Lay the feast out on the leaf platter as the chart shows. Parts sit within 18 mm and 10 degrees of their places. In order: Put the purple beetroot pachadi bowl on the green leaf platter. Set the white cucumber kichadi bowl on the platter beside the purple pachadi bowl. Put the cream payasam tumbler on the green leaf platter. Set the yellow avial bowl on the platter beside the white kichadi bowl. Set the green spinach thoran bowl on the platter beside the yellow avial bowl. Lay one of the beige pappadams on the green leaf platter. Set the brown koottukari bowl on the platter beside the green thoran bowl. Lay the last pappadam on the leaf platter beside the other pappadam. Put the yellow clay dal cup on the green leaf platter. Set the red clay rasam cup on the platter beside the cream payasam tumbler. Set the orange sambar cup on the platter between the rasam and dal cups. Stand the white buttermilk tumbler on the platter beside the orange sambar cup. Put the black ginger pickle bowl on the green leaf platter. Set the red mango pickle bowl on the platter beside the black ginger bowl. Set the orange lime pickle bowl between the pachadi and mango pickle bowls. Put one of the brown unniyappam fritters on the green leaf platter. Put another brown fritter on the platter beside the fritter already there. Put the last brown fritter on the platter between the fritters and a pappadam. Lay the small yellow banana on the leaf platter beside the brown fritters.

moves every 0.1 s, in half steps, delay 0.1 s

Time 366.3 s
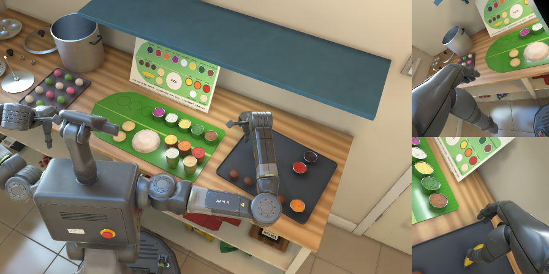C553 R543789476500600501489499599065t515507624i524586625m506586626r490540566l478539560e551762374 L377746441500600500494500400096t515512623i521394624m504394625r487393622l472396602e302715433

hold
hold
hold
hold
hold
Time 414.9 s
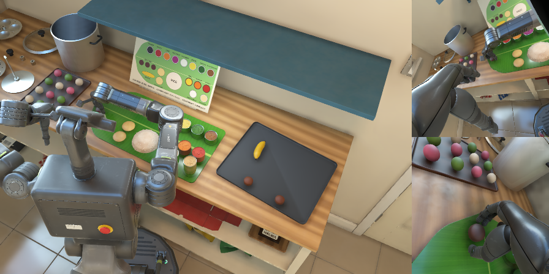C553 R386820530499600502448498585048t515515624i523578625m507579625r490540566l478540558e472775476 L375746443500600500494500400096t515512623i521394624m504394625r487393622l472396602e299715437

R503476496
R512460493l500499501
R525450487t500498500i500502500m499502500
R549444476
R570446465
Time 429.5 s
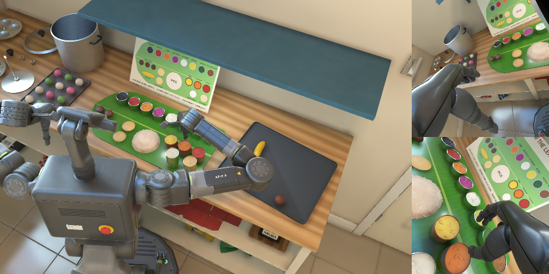C553 R486804485500600502478498597052t515513625i524580625m506580625r490541566l478539560e549765407 L376746443500600500494500400096t515512623i521394624m504394625r487393622l472396602e299716437

R599500443499490498500
R598502441497490499500e483468380
R597502439498490501500e475476386
R597502439500490500500e470480398
R598504436499490498500e469486412
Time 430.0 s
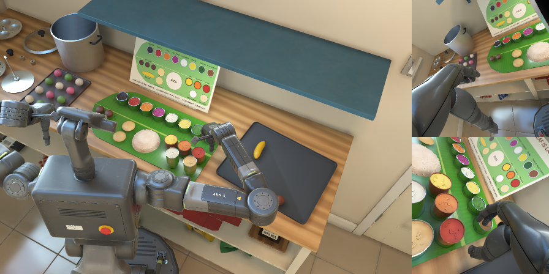C553 R512805469499600501469498595052t515513625i524580625m506580625r490541566l478539560e547756373 L376746442500600500494500400096t515512623i521394624m504394625r487393622l472396602e299716437

R595506436499490498500
R592508435500488500500
R592508435500488500500
R591506433499488498500
R590506431499490498500
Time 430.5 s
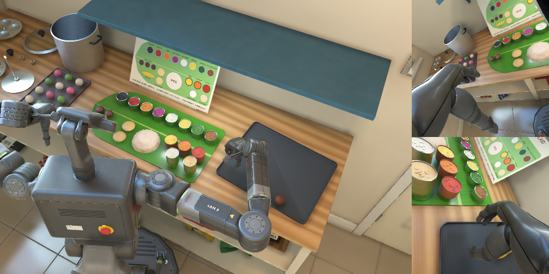C553 R536807452499600502461498592052t515513625i524580625m506580625r490541566l478539560e538755354 L376745442500600500494500400096t515512623i521394624m504394625r487393622l472396602e299715437

R589506429499490498500e484520475
R588506430499490498500
R587506429499488498500
R587504429497490499500
R582504429497490499500
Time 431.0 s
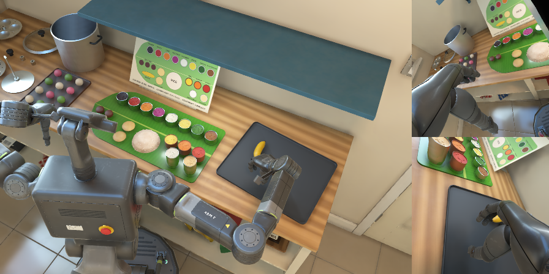C553 R557808435499600502454498589052t515513625i524580625m506580625r490541566l478539560e534759347 L376745442500600500494500400096t515512623i521394624m504394625r487393622l472396602e299716437

R576504434499490498500
R562504446499492498500
R545502460
R524500478497498499500
R510500490
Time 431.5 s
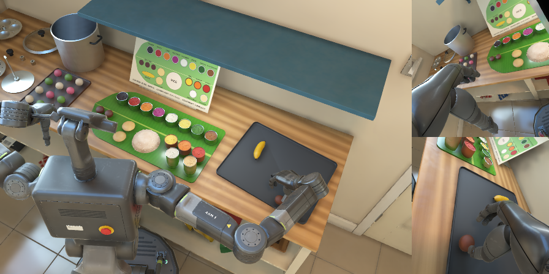C553 R578810417499600502447498585052t515513625i524580625m506580625r490541566l478539560e536761349 L376745442500600500494500400096t515512623i521394624m504394625r487393622l472396602e299716437

R502498499500498500500
hold
R499498503
hold
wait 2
R496498505
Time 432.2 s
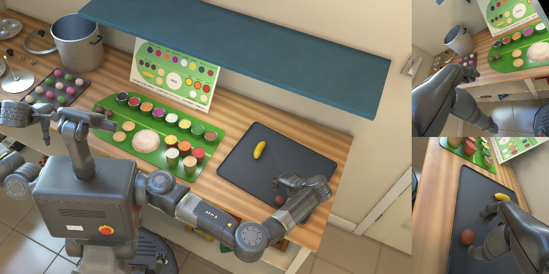C553 R579810415499600502446498584052t515513625i524580625m506580625r490541566l478539560e536761349 L376745442500600500494500400096t515512623i521394624m504394625r487393622l472396602e299716437

R494498506
hold
hold
R498500501
R498508501
R499518503
